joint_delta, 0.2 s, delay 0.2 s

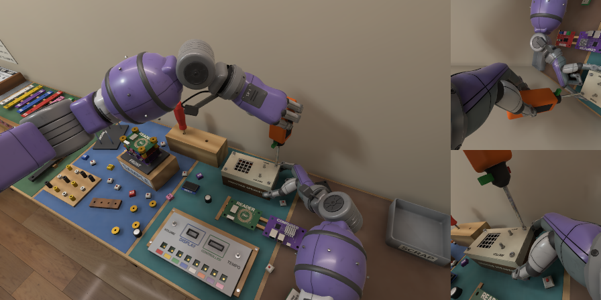R joints 49 13 -7 67 69 -57 -1, 592 -84 37, -8 80 -59, 100 9 0, 74, tips 15 3 125, 24 92 126, 6 91 126, -10 43 55. L joints 92 18 -60 84 71 -56 -66, 612 -79 255, 68 -17 -71, 27 96 3, 36, tips 16 -25 128, 22 -76 129, 1 -75 131, -17 -74 126. Torso joints 456. Base. Camera 182 -197 630, 58 36 -74, 45 -89 -7

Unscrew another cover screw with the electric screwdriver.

R500500500502500499502485t504547492i498474498m499476497r500500500 L507498500496503489502485t498461488i500513499m502514497r503516496 B500500500
